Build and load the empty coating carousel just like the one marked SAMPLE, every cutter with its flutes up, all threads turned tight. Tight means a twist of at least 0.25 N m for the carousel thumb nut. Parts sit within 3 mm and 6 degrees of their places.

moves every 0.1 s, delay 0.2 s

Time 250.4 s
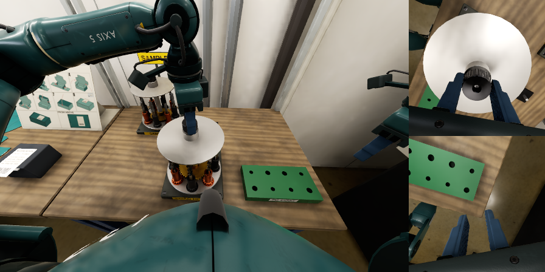C546 R593567296500600501589500546025e632534236 L488562314500600500477500597040e414520306

L499500501500500500500
hold
hold
hold
L500500500500500500500
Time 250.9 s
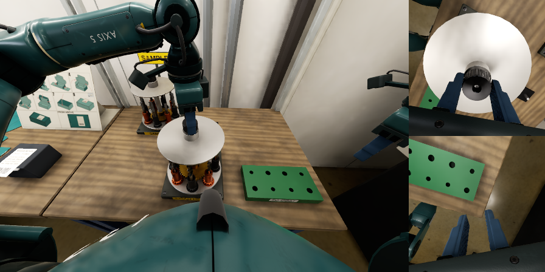C546 R593567296500600500589499546025e632533235 L489562314500600500478500597040e414520305

hold
hold
hold
L500500500500500500510
L500500500500500500508
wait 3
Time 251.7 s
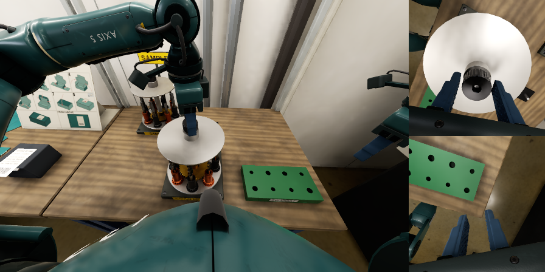C546 R593567296500600500589499546025e632533235 L489562314500600500478500597048e415520305

L499500501501484500500
L497499503501461501500
L497499503500448500500
L499500501500444499500e497488495
L499500501500443500500
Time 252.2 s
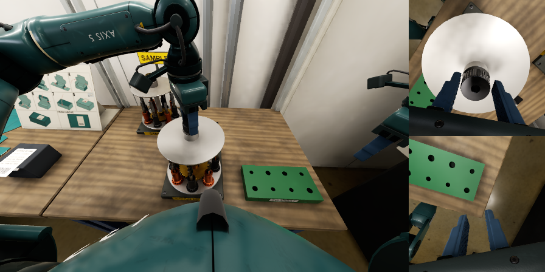C546 R593567296500600500589499546025e632533235 L488562315499600500442499582048e414518305

L500500501500443500500
L500500501500444500500
L500500500500444500500e499487495
L500500500500444499500
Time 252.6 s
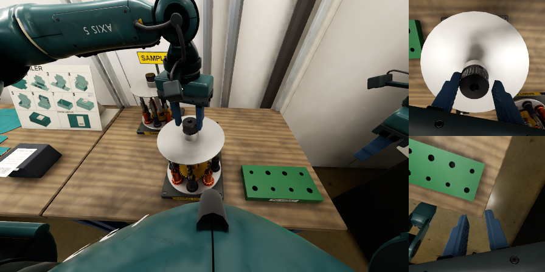C546 R593567296500600500589500546025e632533235 L488562315499600500400499508048e414513303

L500499499500444499500
L500500500500444500500e501487494
L500500500500444500500
L500500499500444500500
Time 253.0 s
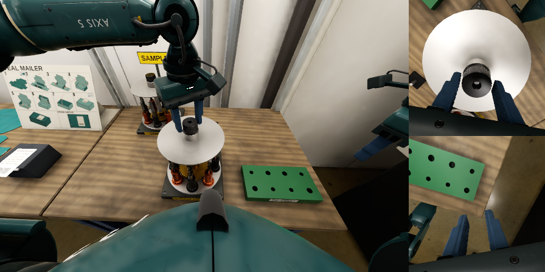C546 R593567296500600500589499546025e632534235 L488562315500600500429500430048e414507300

L500500499500443500500
L501500500500443500500e503484493
L501500500500444500500
L500500500500444500500
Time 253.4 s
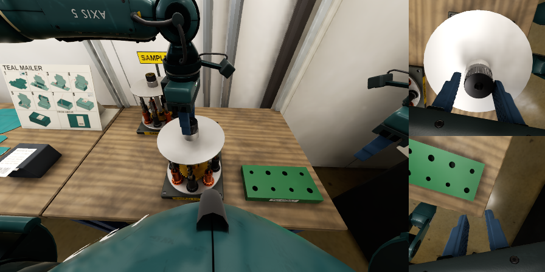C546 R593567296500600500589499546025e632533235 L488562315500600500508500400048e415501298

L500500500500444500500e503485491
L500499500501444500500
L501499500500444500500
L500500500500444500500e506484490
